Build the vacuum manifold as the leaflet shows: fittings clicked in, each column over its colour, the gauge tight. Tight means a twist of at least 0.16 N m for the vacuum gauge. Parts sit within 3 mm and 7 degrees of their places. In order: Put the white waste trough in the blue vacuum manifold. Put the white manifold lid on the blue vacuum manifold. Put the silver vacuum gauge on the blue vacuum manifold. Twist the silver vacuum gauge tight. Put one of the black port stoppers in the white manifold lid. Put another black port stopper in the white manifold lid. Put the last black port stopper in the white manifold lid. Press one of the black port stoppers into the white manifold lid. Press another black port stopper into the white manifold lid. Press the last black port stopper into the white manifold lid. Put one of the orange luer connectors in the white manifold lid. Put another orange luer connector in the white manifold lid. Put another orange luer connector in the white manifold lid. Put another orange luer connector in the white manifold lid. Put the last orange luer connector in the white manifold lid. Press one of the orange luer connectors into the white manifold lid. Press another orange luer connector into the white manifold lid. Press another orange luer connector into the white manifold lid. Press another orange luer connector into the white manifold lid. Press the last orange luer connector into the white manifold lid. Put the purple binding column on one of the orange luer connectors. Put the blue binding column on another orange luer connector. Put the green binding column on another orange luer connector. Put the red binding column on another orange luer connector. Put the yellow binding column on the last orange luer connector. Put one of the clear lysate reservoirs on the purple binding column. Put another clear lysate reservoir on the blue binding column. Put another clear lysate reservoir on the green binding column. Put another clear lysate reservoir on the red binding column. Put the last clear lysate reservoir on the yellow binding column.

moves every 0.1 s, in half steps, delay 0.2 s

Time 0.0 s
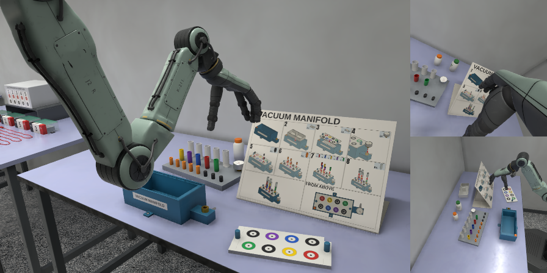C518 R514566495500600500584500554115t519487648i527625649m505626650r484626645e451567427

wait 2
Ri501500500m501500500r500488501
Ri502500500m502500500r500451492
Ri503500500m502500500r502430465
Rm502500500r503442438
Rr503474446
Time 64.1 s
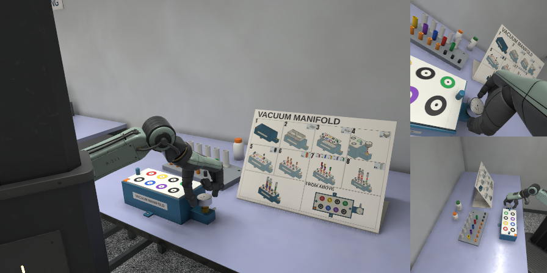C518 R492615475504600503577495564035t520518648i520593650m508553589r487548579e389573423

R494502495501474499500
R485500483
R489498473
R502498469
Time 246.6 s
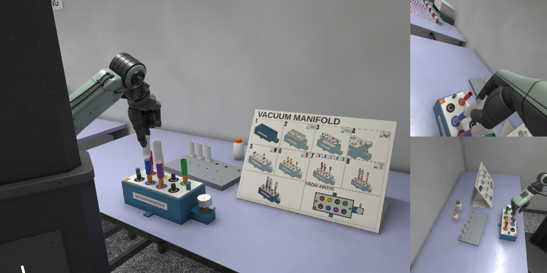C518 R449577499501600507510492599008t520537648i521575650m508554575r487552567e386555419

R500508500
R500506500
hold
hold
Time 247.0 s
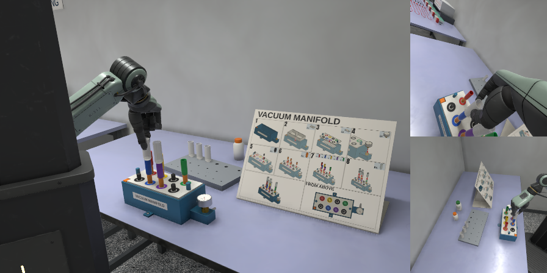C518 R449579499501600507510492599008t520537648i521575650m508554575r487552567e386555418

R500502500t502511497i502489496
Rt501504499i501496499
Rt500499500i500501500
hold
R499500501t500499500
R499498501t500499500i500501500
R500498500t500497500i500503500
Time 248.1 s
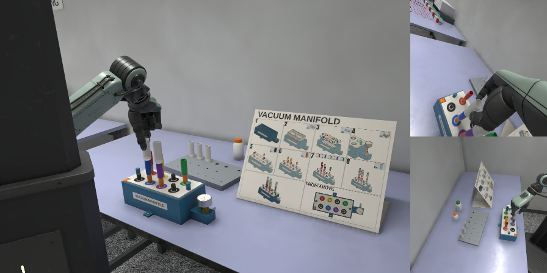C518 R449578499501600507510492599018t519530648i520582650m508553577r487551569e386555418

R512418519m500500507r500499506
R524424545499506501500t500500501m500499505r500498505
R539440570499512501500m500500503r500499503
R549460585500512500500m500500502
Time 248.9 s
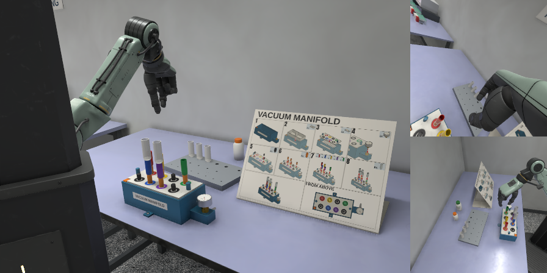C518 R462555521501600506521494598021t519528649i520584650m508552589r487548579e410554439

R552510593501516499500
R555514593503516497500
R554518592503516497500
R551526589503516497500
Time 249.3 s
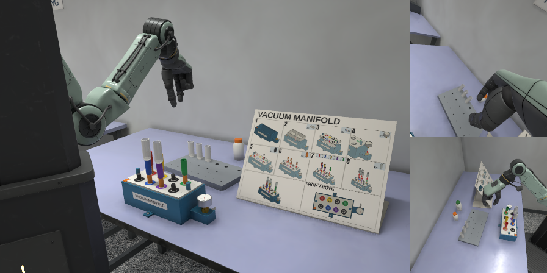C518 R475557545502600505533494594021t519528649i520584650m508552589r487548579e422548456

R551538586503516497500
R546554579504516498500
R542568572504514498500
R534582560503514497500
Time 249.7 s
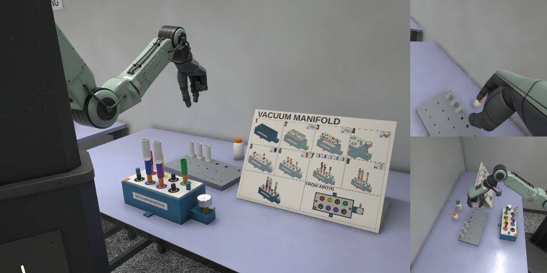C518 R486565564502600506544494590021t519528649i520584650m508552589r487548580e428542468

R530592547503516497500
R522598535501512499500
R515598525
R509592514503502497500
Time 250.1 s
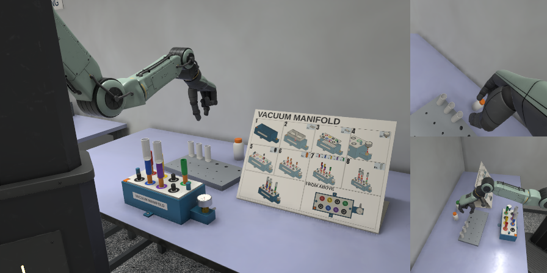C518 R493584575503600505553494585021t519528649i520584650m508552589r487548580e430537474

R506580505
R501566501
R501552499
R500538497
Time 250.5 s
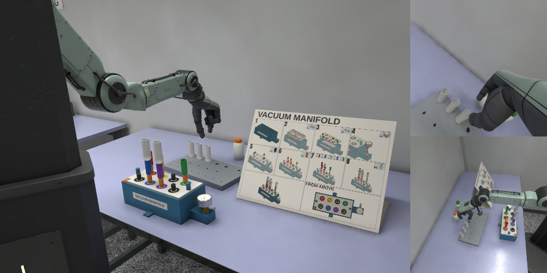C518 R494601578503600506554493584021t519528649i520584650m508552589r487548580e431536476

R500522497
R500512497
hold
hold
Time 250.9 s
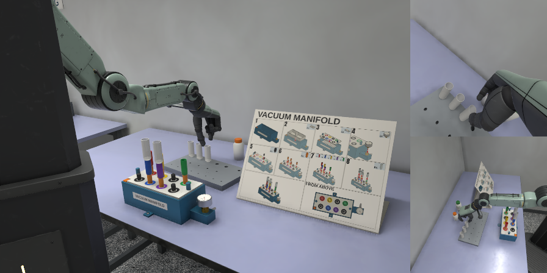C518 R494606578504600506554493584021t519528649i520584650m508552589r487548580e432535477

hold
R500512500
R501526499497500500500
R501530499
R500528500
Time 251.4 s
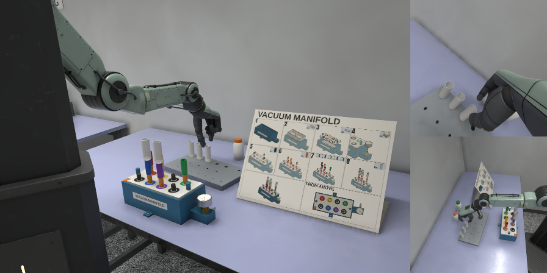C518 R494608578504600506554493584021t519528649i520584650m508552589r487548580e432534478

R500522500
R500514500
R499508499
hold
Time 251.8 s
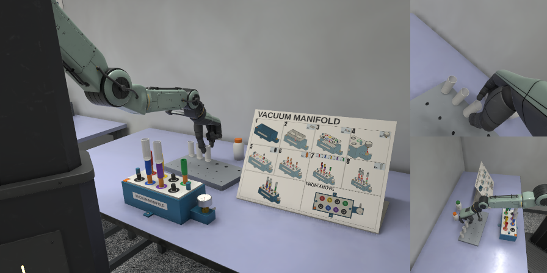C518 R495614578504600505554494584021t519528649i520584650m508552589r487548580e434533479

hold
hold
R500500500t500504500i500497500
Rt500506499i501494500
Ri501491500
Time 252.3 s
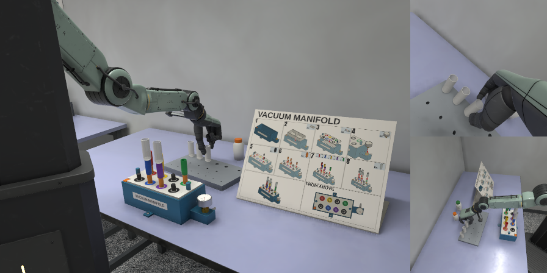C518 R494615578504600505554494584020t519529649i520584650m508552589r487548580e434533479

Rt500505500i500496500
Ri500496500
Rt500503500i500497500
Rt500501499i500498499
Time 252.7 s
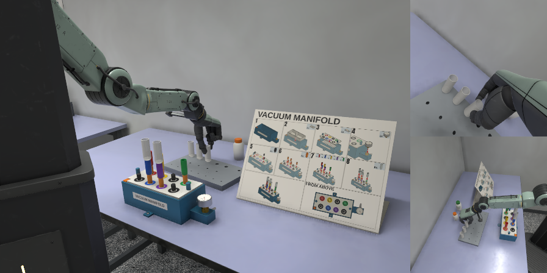C518 R494615578504600505554494584010t520535649i521577650m508552589r487548580e434533479

Rt500508498i501492498m500500498r500500498
Rt501515496i502486496m500499496r500500496
Rt502517495i503484495
Rt502517495i503484495m500500496r500500496
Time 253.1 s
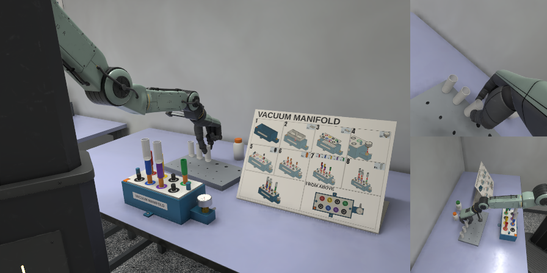C518 R494615578504600505554494584008t519537648i521575650m508552588r487548577e434533479

Rm500500496r500500497
Rm500500496r500500497
Rm500500496r500501497
hold
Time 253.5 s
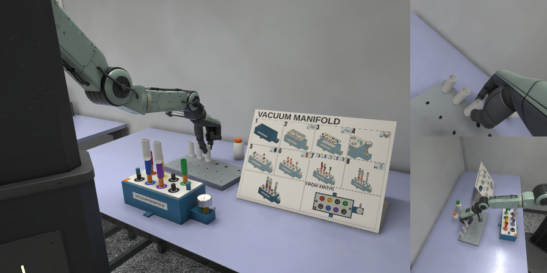C518 R494615578504600505554494584007t519537648i522575650m508552583r487549574e434533479

R500488500m500500496r500501497
R500470500
R497454492m500501497r500501497
R494446475
